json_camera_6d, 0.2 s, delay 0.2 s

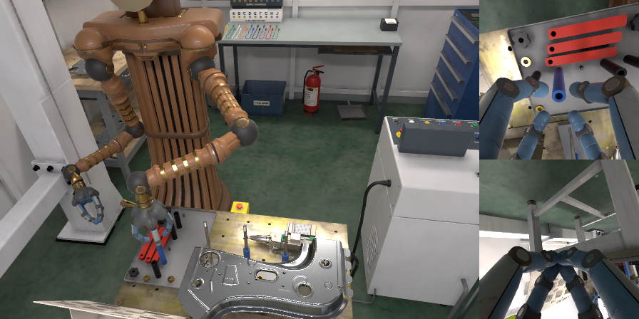R -700 298 1689, 54 83 -17, 70 -55 -45, 6, tips 0 -14 178, 11 -2 179, 1 11 178, -10 -1 179. L -330 300 1353, 5 78 62, -40 -55 73, 49, tips 0 34 179, 34 0 179, 0 -34 179, -34 0 179. Base. Camera 1233, -5 -78 -62
{"right": {"position": [-0.700, 0.298, 1.689], "rotation": [0.465, -0.126, 0.876, 0.704, -0.547, -0.452], "gripper": 0.006, "thumb": [0.000, -0.014, 0.178], "index": [0.011, -0.002, 0.179], "middle": [0.001, 0.011, 0.178], "ring": [-0.010, -0.001, 0.179]}, "left": {"position": [-0.330, 0.300, 1.353], "rotation": [-0.913, 0.289, -0.287, -0.404, -0.552, 0.729], "gripper": 0.049, "thumb": [0.000, 0.034, 0.179], "index": [0.034, 0.000, 0.179], "middle": [0.000, -0.034, 0.179], "ring": [-0.034, 0.000, 0.179]}, "base": [0.000, 0.000, 0.000]}

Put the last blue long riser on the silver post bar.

{"right": {"position": [-0.700, 0.298, 1.689], "rotation": [0.466, -0.126, 0.876, 0.704, -0.548, -0.453], "gripper": 0.000, "thumb": [0.000, -0.011, 0.177], "index": [0.007, -0.003, 0.177], "middle": [0.001, 0.008, 0.176], "ring": [-0.006, 0.000, 0.177]}, "left": {"position": [-0.328, 0.337, 1.381], "rotation": [-0.913, 0.289, -0.287, -0.404, -0.552, 0.729], "gripper": 0.034, "thumb": [0.000, 0.027, 0.179], "index": [0.024, 0.000, 0.179], "middle": [0.000, -0.026, 0.179], "ring": [-0.023, 0.000, 0.179]}, "base": [0.000, 0.000, 0.000]}
